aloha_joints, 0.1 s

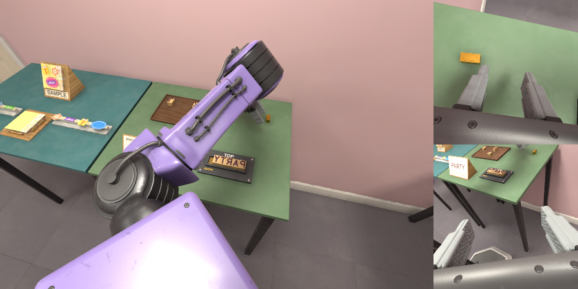R joints 141 115 46 140 109 77 -72, 335 -188 1110, 13 90 -43, 98 -17 -6, 94. L joints 109 9 -45 75 112 -85 77, 574 456 917, 39 -44 -81, -75 -67 1, 47. Torso joints 784. Base. Head 56 52. Camera 92 62 1493, 34 51 -79, 83 -56 0
[1.901, 0.155, -0.779, 1.306, 1.951, -1.490, 1.348, 0.50, 2.461, 2.016, 0.798, 2.451, 1.899, 1.336, -1.262, 1.00, 0.784, 0.000, 0.000, 0.000, 0.975, 0.908]

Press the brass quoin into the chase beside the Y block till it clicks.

[1.718, 0.273, -0.732, 0.892, 1.928, -1.474, 1.551, 0.50, 2.459, 2.017, 0.797, 2.452, 1.898, 1.336, -1.263, 1.00, 0.785, 0.000, 0.000, 0.000, 0.974, 0.908]
